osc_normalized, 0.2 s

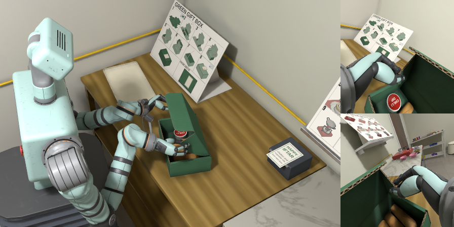R 460 -76 148, 91 20 -37, 22 -98 0, 0, tips 15 30 104, 19 43 106, 2 40 104. L 484 132 146, 83 -41 -37, -44 -90 0, 0, tips 13 -29 104, 18 -41 105, 4 -40 105. Base. Camera 65 -1131 1372, 22 69 -69, 95 -32 -2

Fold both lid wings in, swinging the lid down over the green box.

[-0.065, 0.010, -0.080, -0.003, -0.030, -0.023, 1.00, 0.000, 0.000, 0.000, 0.000, 0.000, 0.000, 0.000, 0.000, 0.000, -0.048, 0.012, -0.087, -0.006, -0.019, -0.010, 0.99, 0.000, 0.000, 0.000, 0.000, 0.000, 0.000, 0.000, 0.000, 0.000, 0.000, 0.000, 0.000]
